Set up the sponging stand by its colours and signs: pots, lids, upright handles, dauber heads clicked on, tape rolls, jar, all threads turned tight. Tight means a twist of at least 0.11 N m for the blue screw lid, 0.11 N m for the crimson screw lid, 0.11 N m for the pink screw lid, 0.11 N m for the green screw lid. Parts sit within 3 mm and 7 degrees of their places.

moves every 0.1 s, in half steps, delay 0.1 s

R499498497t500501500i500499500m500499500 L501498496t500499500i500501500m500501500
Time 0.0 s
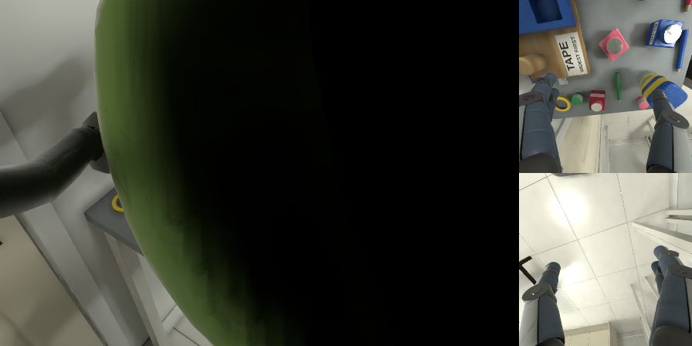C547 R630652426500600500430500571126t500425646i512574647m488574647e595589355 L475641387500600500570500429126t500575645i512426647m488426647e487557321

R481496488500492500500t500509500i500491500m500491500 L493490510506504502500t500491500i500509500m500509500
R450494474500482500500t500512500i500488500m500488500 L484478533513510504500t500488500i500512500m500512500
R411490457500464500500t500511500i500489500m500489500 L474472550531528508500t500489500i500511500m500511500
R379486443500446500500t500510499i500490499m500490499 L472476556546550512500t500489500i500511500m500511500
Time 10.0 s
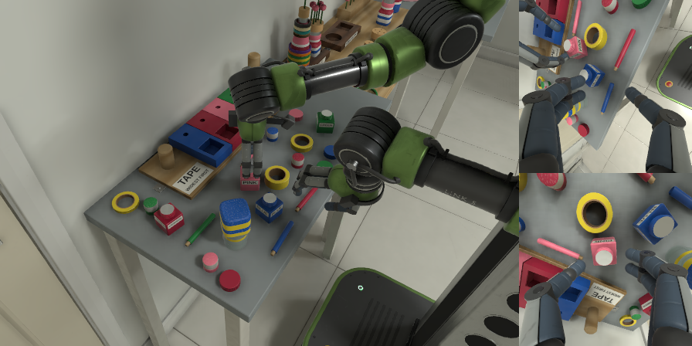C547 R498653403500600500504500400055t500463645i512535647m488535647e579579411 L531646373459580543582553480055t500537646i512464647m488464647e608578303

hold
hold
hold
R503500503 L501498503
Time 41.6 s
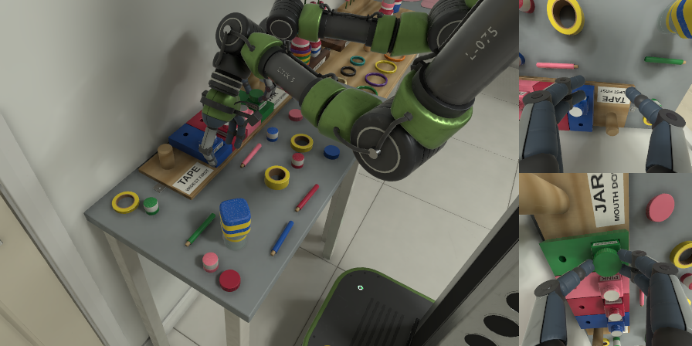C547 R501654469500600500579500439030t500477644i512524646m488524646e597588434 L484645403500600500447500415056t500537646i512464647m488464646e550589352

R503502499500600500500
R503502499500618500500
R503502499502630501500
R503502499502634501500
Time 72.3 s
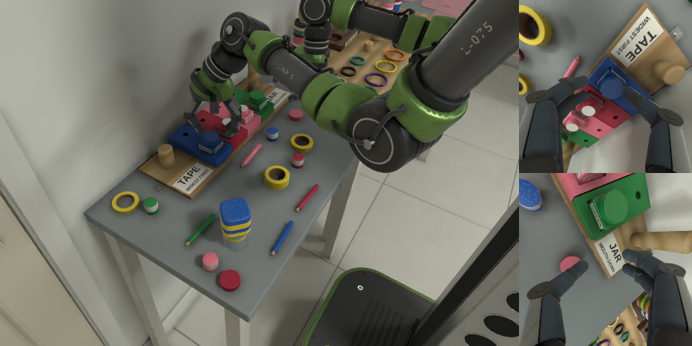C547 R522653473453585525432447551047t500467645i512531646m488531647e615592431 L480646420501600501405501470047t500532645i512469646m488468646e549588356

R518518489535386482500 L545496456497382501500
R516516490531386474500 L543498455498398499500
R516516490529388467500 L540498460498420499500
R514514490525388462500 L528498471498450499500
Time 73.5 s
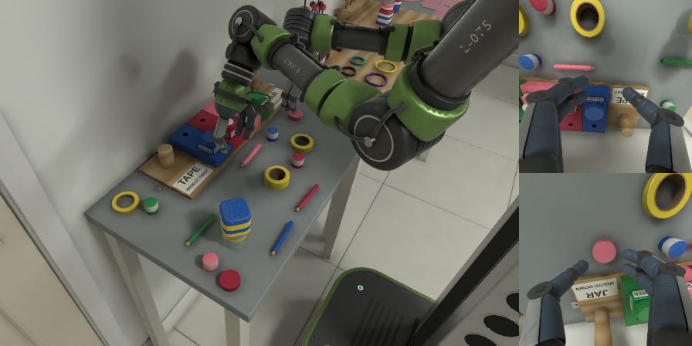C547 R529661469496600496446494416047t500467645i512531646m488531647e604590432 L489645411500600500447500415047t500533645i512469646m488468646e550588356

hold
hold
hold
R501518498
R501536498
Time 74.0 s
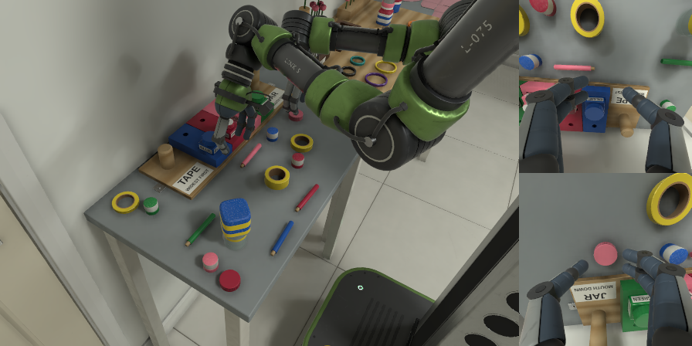C547 R530662469497600496448495415047t500467645i512531646m488531647e604590432 L489645411500600500447500415047t500533645i512469646m488468646e550588356

R501542498
R503536499
R503522499
hold
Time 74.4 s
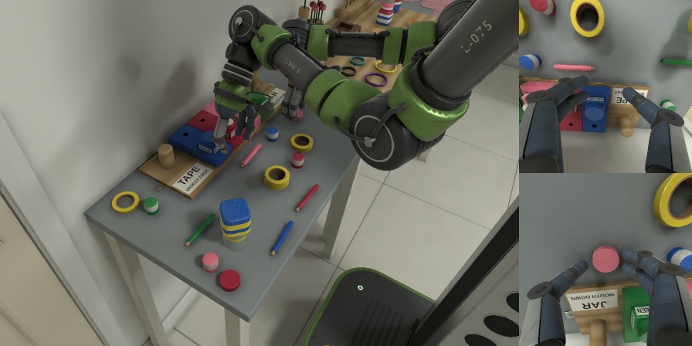C547 R529668468497600496448495415047t500467645i512531646m488531647e602590433 L489645411500600500447500415047t500533645i512469646m488468646e550588356

hold
hold
hold
Rt500504501i500496501m500494500
hold
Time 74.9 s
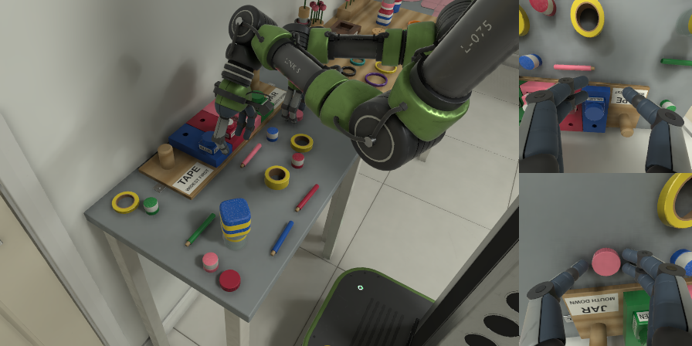C547 R530669469497600496447495415043t500469645i512530647m488529647e602590433 L489645411500600500447500415047t500533645i512469646m488468646e550588356

Rt500504500i500496500m500494499
Rt500505500i500495500m500494500
Rt500506500i500494500m500494500
Rm500495500
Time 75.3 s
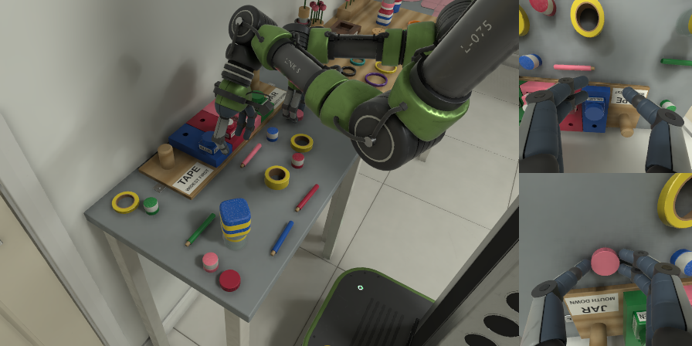C547 R530669469497600496447495415034t500473646i512524647m488523647e602590433 L489645411500600500447500415047t500533645i512469646m488468646e550588356

Rt500499500i500495500m500500499
Rt500505499i500497499m500496499
Rt500513496i500492497m500490497
Rt500520492i500487495m500485495
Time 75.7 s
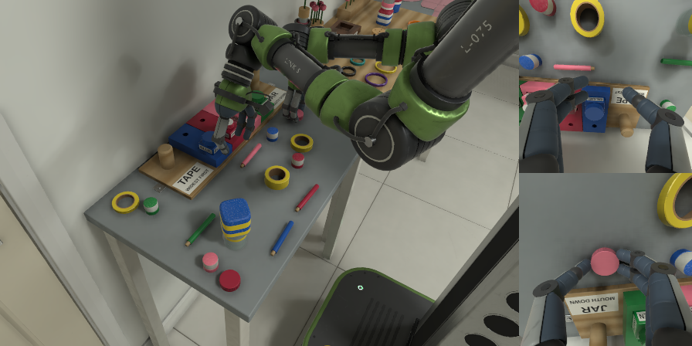C547 R530669468497600496447495415031t500474645i512523647m488522647e602590433 L489645411500600500447500415047t500533645i512469646m488468646e550588356

R503490499t500521492i500485495m500484495
R501474498t500519493
R501458498t500518494m500483494
R503450499
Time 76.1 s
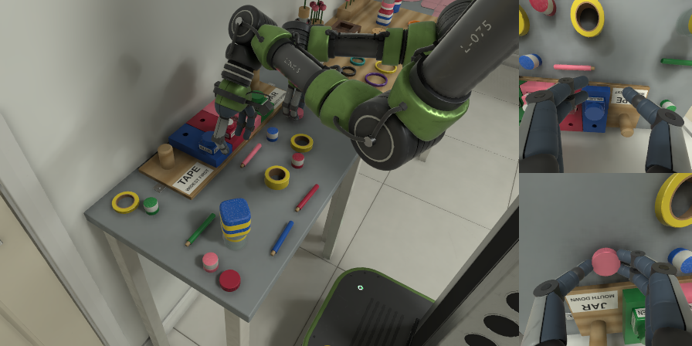C547 R529666468497600496447495415030t500476645i512523646m488523647e603590433 L489645411500600500447500415047t500533645i512469646m488468646e550588356

R503456499
R503472499
hold
hold
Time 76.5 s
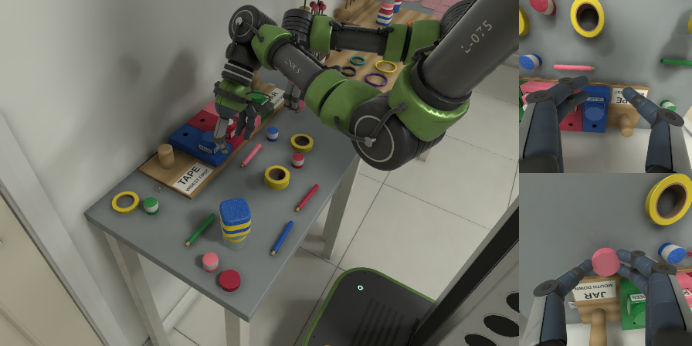C547 R530660468497600496447495415030t500476645i512523646m488522647e604590432 L489645411500600500447500415047t500533645i512469646m488468646e550588356

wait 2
R501506498e496506501 L503506499e497506501
R501514498e497516501 L503514499e497516501
R503520499e497522501 L503520499e497522501
R502516501e497518501 L501516498e497518501
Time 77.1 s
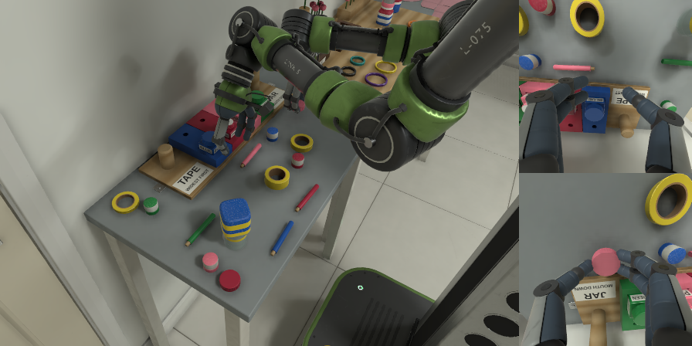C547 R530662468497600496447495415030t500476645i512523646m488522647e604592432 L489647411500600500447500415047t500533645i512469646m488468646e550590356

hold
hold
R501498498
hold
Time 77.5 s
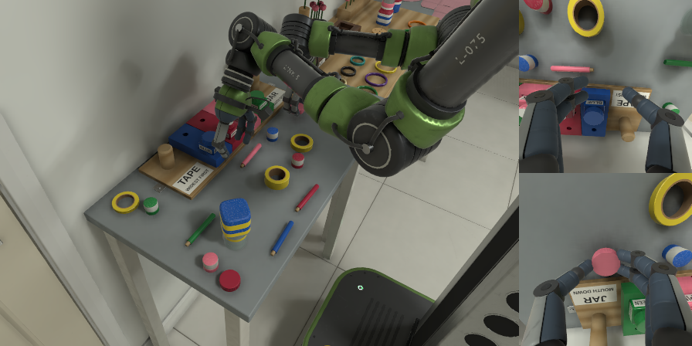C547 R530663468497600496447495415030t500476645i512523646m488522647e604593432 L489649411500600500447500415047t500533645i512469646m488468646e550592356

hold
R487476494500482500500 L503468499520488510500
R472450489500460500500 L502438492540476519500
R455426482500430500500 L503410470559454525500
R446414477500408500500 L506404441571434527500
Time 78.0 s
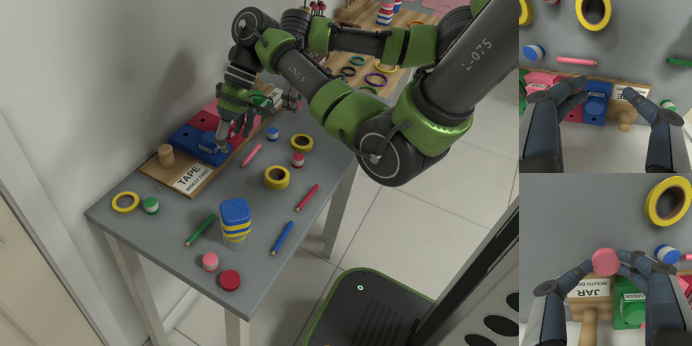C547 R526657467498600495464495407030t500476645i512523646m488522647e604593432 L489641410491598517456511411047t500533645i512469646m488468646e555594349

R438420472500392500500 L507424406571414520500
R427436471500386500500 L506452380566402510500
R418460468500384500500 L506476368559394500500
R412480468501382503500 L507490370552390493500
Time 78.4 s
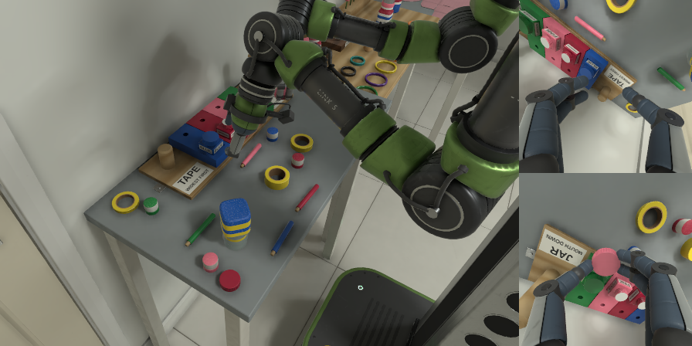C547 R512646462503600494533494406030t500476645i512523646m488522647e602593431 L489631391464583542509548413047t500533645i512469646m488468646e569596331

R406500466501384503500 L508498375548386488500
R402514465501388503500 L506500380544384487500
R410522467499406502500 L507500383541384483500
R423524472499428502500 L506500387539384483500
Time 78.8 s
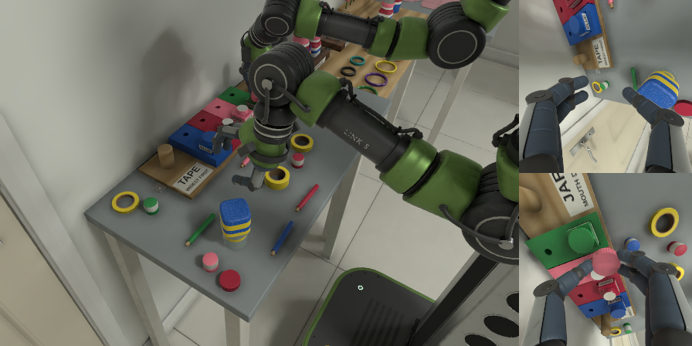C547 R497648456505600497581494441030t500476645i512523646m488522647e594591432 L489631371445577533560563451047t500533645i512469646m488468646e583594324

R450518480499456502500 L506500389538384480500
L505502390536382480500
R493504496499492502500 L505508390534382477500
L506516395533384475500
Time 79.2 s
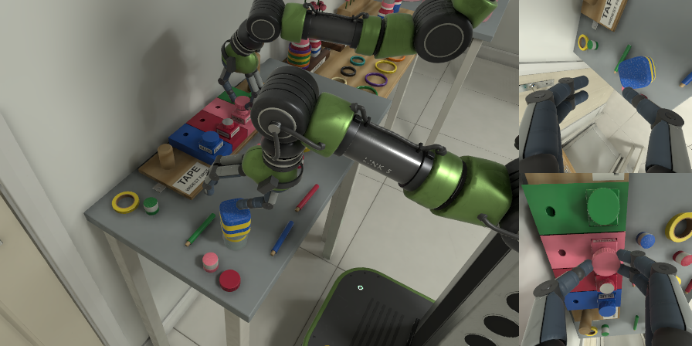C547 R492650454505600498588494453030t500476645i512523646m488522647e590589432 L489631355440579513580560505047t500533645i512469646m488468646e591593327

L503544409534386467500
L501574429533390456500
L497610455531398441500
L497632476528410431500
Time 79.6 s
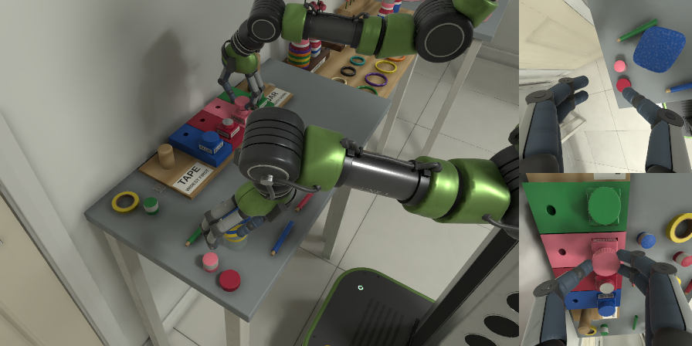C547 R492650455505600497588495453030t500476645i512523646m488522647e590589432 L490642342458591495569535563047t500533645i512469646m488468646e587594333

L497624491522434429500
L499600496516456436500
L501560498509478457500
L503528499505490477500
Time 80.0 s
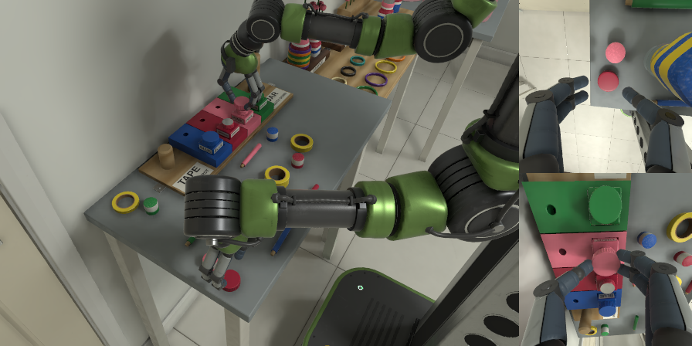C547 R492650454505600497588495453030t500476645i512523646m488522647e590589432 L489660341494600498553505584047t500533645i512469646m488468646e569596333

hold
L504500501
hold
hold
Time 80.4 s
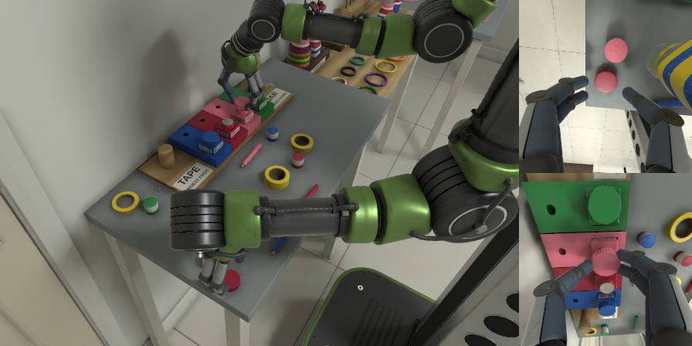C547 R492650454505600497588495453030t500476645i512523646m488522647e590589432 L490661341498600499552502585047t500533645i512469646m488468646e567596333

hold
Rt500517495i500484495
L501498503
hold
hold
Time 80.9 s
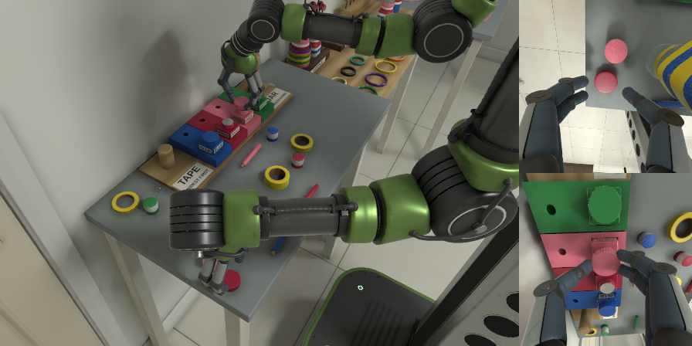C547 R492650454505600497588495453030t500475645i512522646m488522646e590589432 L490661341498600498552502585047t500533645i512469646m488468646e567596333

hold
hold
R502506501
R502512501
R502520501
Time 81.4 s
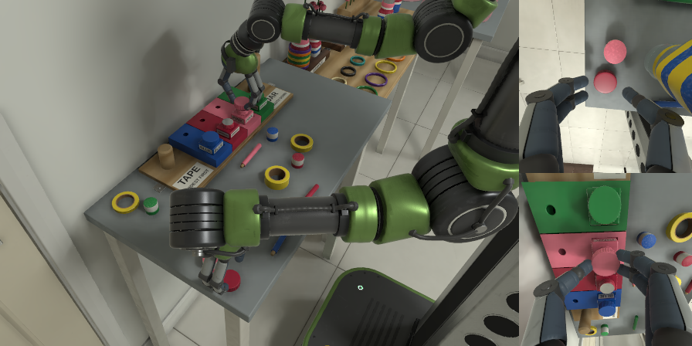C547 R492651454505600497588494453030t500475645i512522646m488522646e590589432 L490661341498600498552502585047t500533645i512469646m488468646e567596333

R504522499500502500500
R504518499500514500500
R504510501500532500500
R502504501499554502500
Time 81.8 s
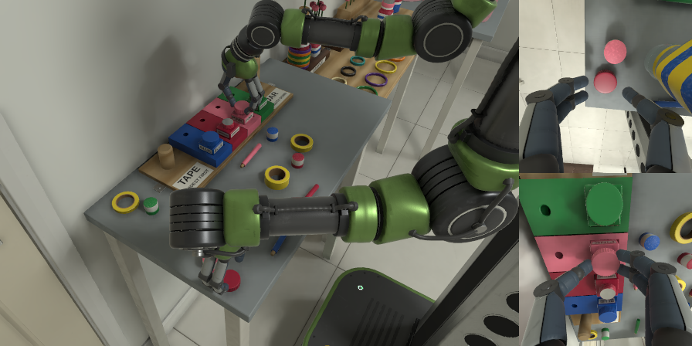C547 R492654454505600497586494449030t500475645i512522646m488522646e589588432 L490661341498600498552502585047t500533645i512469646m488468646e567596333

R504502501500576500500
R504502501500598500500
R504502501500618500500
R504502501500630500500
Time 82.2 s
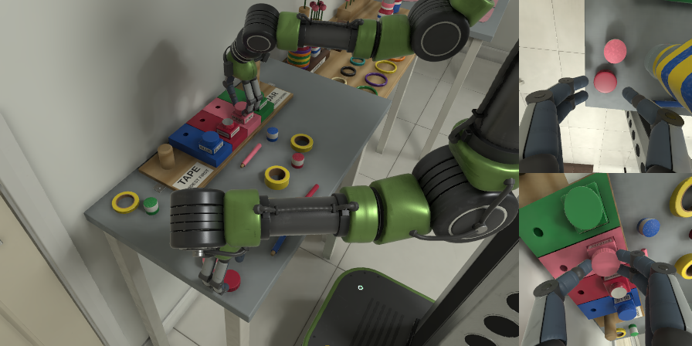C547 R492654454503600495557494418030t500475645i512522646m488522646e584586431 L490661341498600498552502585047t500533645i512469646m488468646e567596333

R504502501501634498500
R506502502501636498500
R506502500501636498500
R506502500501636498500
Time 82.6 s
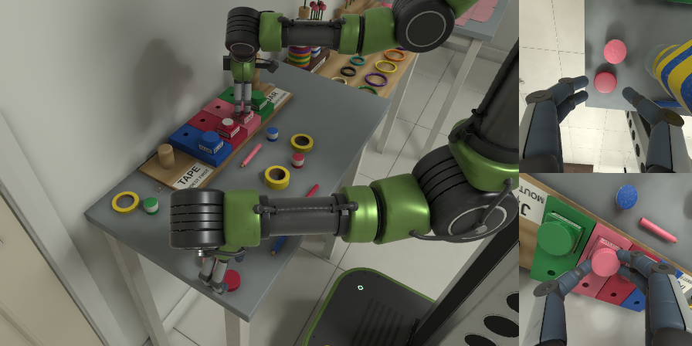C547 R492654455498600494476494403030t500475645i512522646m488522646e573580432 L490661341498600498552502585047t500533645i512469646m488468646e567596333

R506502500501636498500
R507502498499636497500
R507502498499636497500
R505502497497636497500
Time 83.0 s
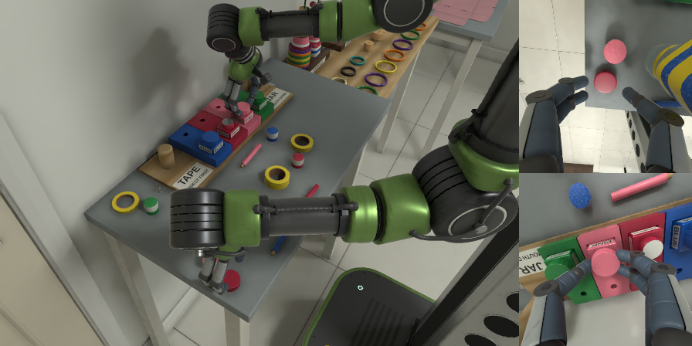C547 R492654455494600498415494447030t500475645i512522646m488522646e562571435 L490661341498600499552502585047t500533645i512469646m488468646e567596333

R505500497496636499500
R506500495496636499500
R506502495498636499500
R506502495498638499500
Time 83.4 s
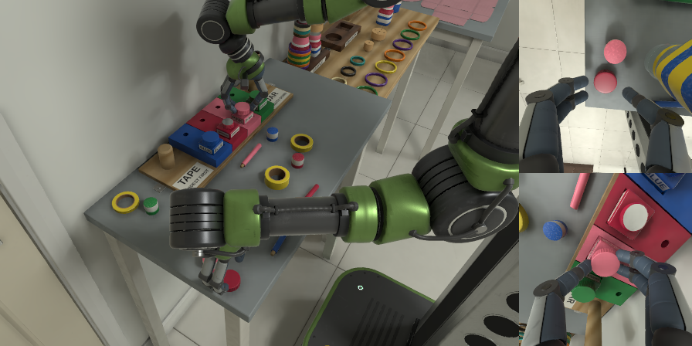C547 R492654454494600502401494511030t500475645i512522646m488522646e556564440 L490661341498600499552502585047t500533645i512469646m488468646e567596333

R504502495497638501500
R504502495496638501500
R503502497496636501500
R501502496497636501500
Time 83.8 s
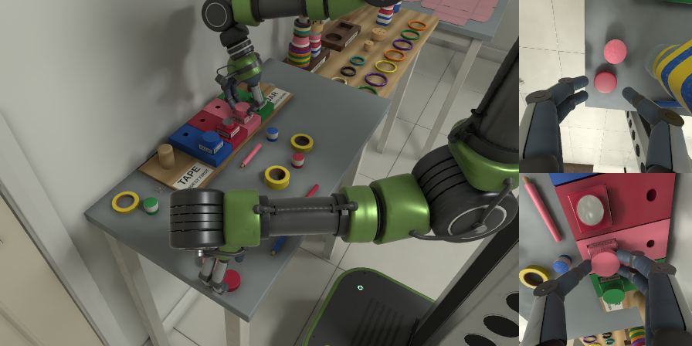C547 R492654454498600506444494583030t500475645i512522646m488522646e563570444 L490661341498600499552502585047t500533645i512469646m488468646e567596333

R501502496497636501500
R501502496497636503500
R501502496497634503500
R501502498499624504500
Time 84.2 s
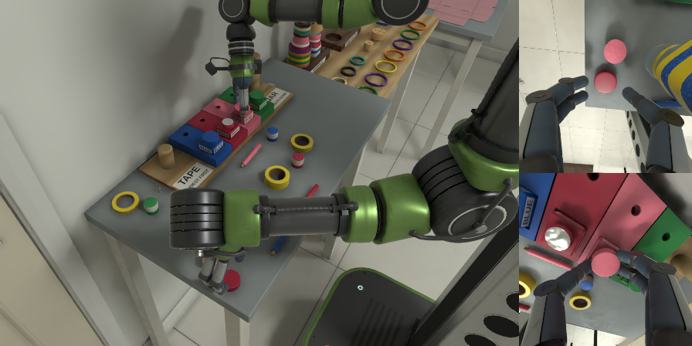C547 R492655454502600506516494598030t500475645i512522646m488522646e574579442 L490661341498600499552502585047t500533645i512469646m488468646e567596333

R501500498499610504500
R501500498499588504500
R501500498499566502500
R501500498499540502500
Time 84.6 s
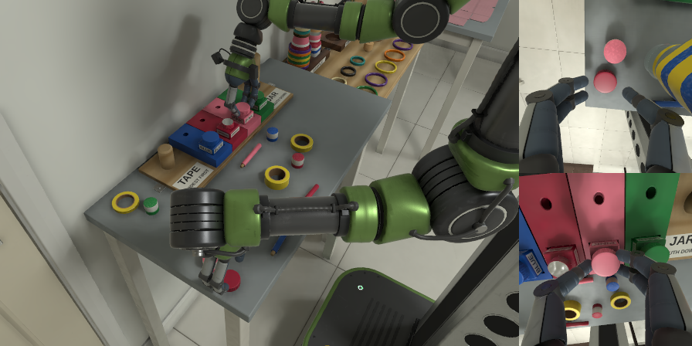C547 R492655454504600504565494576030t500475645i512522646m488522646e583585440 L490661341498600498552502585047t500533645i512469646m488468646e567596333

hold
hold
hold
hold
